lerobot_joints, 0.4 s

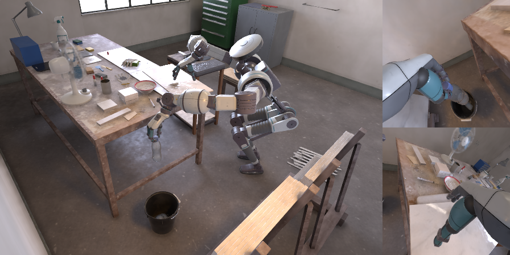R joints 149 19 -73 117 -106 107 -88, 653 113 917, 0 0 -100, 100 0 0, 119, tips 21 -14 152, 30 130 154, 6 130 155. L joints 7 113 30 101 68 -72 87, 797 598 739, 1 0 -100, -58 -81 0, 22, tips 21 -35 153, 30 -79 155, 5 -78 154. Torso joints 110. Camera 555 1843 1731, 2 -81 -59, -100 -4 4
{"right_j1.pos": 149.2, "right_j2.pos": 18.8, "right_j3.pos": -72.8, "right_j4.pos": 116.5, "right_j5.pos": -106.1, "right_j6.pos": 107.4, "right_j7.pos": -88.1, "right_grip.pos": 100, "right_thumb_x.pos": 21.3, "right_thumb_y.pos": -13.6, "right_thumb_z.pos": 151.9, "right_index_x.pos": 30.0, "right_index_y.pos": 129.6, "right_index_z.pos": 153.6, "right_middle_x.pos": 5.7, "right_middle_y.pos": 130.2, "right_middle_z.pos": 154.5, "left_j1.pos": 7.5, "left_j2.pos": 112.8, "left_j3.pos": 30.3, "left_j4.pos": 100.7, "left_j5.pos": 68.0, "left_j6.pos": -71.7, "left_j7.pos": 86.8, "left_grip.pos": 19, "left_thumb_x.pos": 21.0, "left_thumb_y.pos": -35.5, "left_thumb_z.pos": 153.0, "left_index_x.pos": 29.9, "left_index_y.pos": -78.7, "left_index_z.pos": 154.7, "left_middle_x.pos": 5.3, "left_middle_y.pos": -77.7, "left_middle_z.pos": 154.4, "t1.pos": 110.1}

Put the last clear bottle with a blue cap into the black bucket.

{"right_j1.pos": 149.3, "right_j2.pos": 18.8, "right_j3.pos": -72.8, "right_j4.pos": 116.5, "right_j5.pos": -106.1, "right_j6.pos": 107.5, "right_j7.pos": -88.1, "right_grip.pos": 100, "right_thumb_x.pos": 21.2, "right_thumb_y.pos": -13.5, "right_thumb_z.pos": 151.9, "right_index_x.pos": 30.0, "right_index_y.pos": 129.5, "right_index_z.pos": 153.6, "right_middle_x.pos": 5.7, "right_middle_y.pos": 130.2, "right_middle_z.pos": 154.5, "left_j1.pos": 2.0, "left_j2.pos": 108.7, "left_j3.pos": 26.8, "left_j4.pos": 100.4, "left_j5.pos": 60.8, "left_j6.pos": -64.4, "left_j7.pos": 90.0, "left_grip.pos": 6, "left_thumb_x.pos": 22.0, "left_thumb_y.pos": -46.7, "left_thumb_z.pos": 150.2, "left_index_x.pos": 29.6, "left_index_y.pos": -70.7, "left_index_z.pos": 152.6, "left_middle_x.pos": 5.6, "left_middle_y.pos": -73.8, "left_middle_z.pos": 153.1, "t1.pos": 110.0}
